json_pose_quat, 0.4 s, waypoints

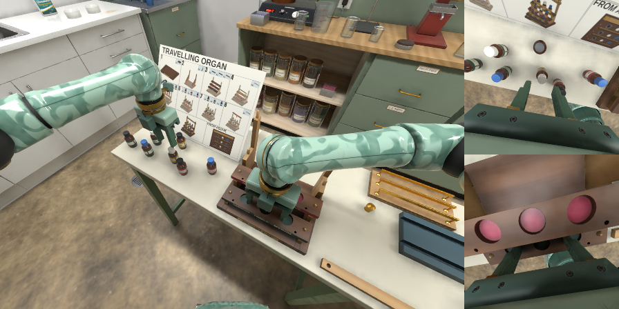R 376 -88 59, 0 0 -100, -49 -87 0, 82. L 576 204 110, 0 0 -100, -48 -88 0, 42. Base. Head 0 50. Camera 172 0 519, 64 0 -76, 0 -100 0
{"right": {"position": [0.376, -0.088, 0.059], "rotation": [0.001, -0.967, 0.253, 0.001], "gripper": 0.082}, "left": {"position": [0.576, 0.204, 0.110], "rotation": [0.000, 0.969, -0.249, 0.000], "gripper": 0.042}, "base": [0.000, 0.000, 0.000], "head": [0.000, 0.871]}

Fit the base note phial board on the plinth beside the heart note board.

{"right": {"position": [0.377, -0.088, 0.058], "rotation": [0.001, -0.967, 0.253, 0.000], "gripper": 0.100}}
